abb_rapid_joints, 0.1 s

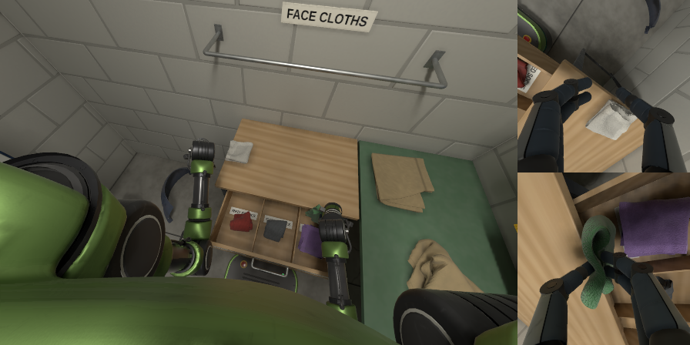R joints -10 -27 122 -27 -46 -147, 403 -211 828, 24 -5 -97, -95 21 -24, 5, tips 0 -18 145, 12 4 147, -12 5 146. L joints 13 -2 116 -20 -68 -155, 509 364 907, 13 10 -99, 78 60 17, 34, tips 0 26 146, 12 -25 147, -12 -25 147. Torso joints 648. Base. Head 14 60. Camera 97 16 1637, 48 12 -87, 24 -97 0
T_ROB_R: MoveAbsJ [-10.5,-27.4,121.6,-26.6,-45.6,-146.5], vmax, fine, tool0;
T_ROB_R: g_MoveTo 4.9;
T_ROB_R: Set_thumb [0.0,-17.7,145.3];
T_ROB_R: Set_index [11.5,4.2,147.3];
T_ROB_R: Set_middle [-11.5,4.5,146.4];
T_ROB_L: MoveAbsJ [12.9,-2.3,115.9,-20.0,-67.8,-155.5], vmax, fine, tool0;
T_ROB_L: g_MoveTo 34.1;
T_ROB_L: Set_thumb [0.0,26.3,145.8];
T_ROB_L: Set_index [11.5,-24.9,146.9];
T_ROB_L: Set_middle [-11.5,-25.0,146.6];
Set_torso [648.4];
Set_base [0.0,0.0,0.0];
Set_head [13.9,60.0];

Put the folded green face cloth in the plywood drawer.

T_ROB_R: MoveAbsJ [-11.2,-29.1,119.0,-31.3,-39.6,-141.3], vmax, fine, tool0;
T_ROB_R: g_MoveTo 0.0;
T_ROB_R: Set_thumb [0.0,3.6,135.9];
T_ROB_R: Set_index [11.5,-12.9,138.7];
T_ROB_R: Set_middle [-11.5,-10.5,138.5];
T_ROB_L: Set_thumb [0.0,26.2,145.8];
T_ROB_L: Set_index [11.5,-25.0,147.1];
T_ROB_L: Set_middle [-11.5,-24.7,146.5];
